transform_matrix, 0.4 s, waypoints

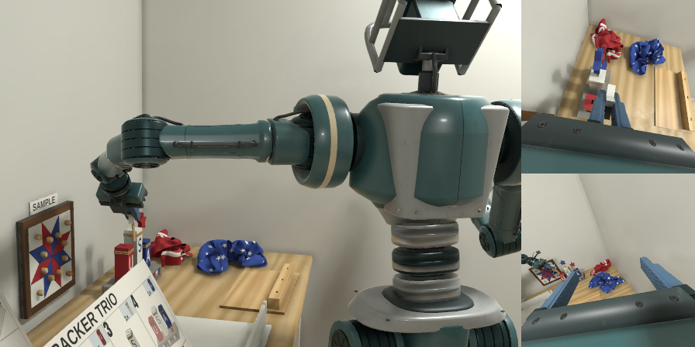R 573 -163 366, 61 79 -7, 78 -62 -10, 110. L 482 560 226, 64 -27 -72, -39 -92 0, 12. Base. Camera -960 571 582, 96 -23 -17, -23 -97 3
right matrix: 0.121 0.781 0.613 0.573 -0.006 -0.617 0.787 -0.163 0.993 -0.099 -0.070 0.366; gripper: 0.110
left matrix: 0.660 -0.387 0.644 0.482 -0.275 -0.922 -0.273 0.560 0.699 0.003 -0.715 0.226; gripper: 0.012
base: 0.000 0.000 0.000

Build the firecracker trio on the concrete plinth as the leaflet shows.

left matrix: 0.660 -0.387 0.644 0.485 -0.275 -0.922 -0.272 0.567 0.699 0.003 -0.715 0.224; gripper: 0.007
